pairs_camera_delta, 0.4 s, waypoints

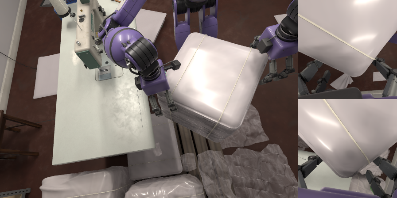R 58 -9 652, 32 44 84, 15 85 -50, 128. L 416 -125 636, 10 39 92, -23 -89 40, 128. Camera 1642, -14 -36 -92

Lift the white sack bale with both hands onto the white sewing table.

R: position x=-11 y=-7 z=-12 rotation rx=+0.7 ry=+2.4 rz=+0.1 | L: position x=-45 y=-2 z=-8 rotation rx=-0.4 ry=-2.0 rz=+4.7
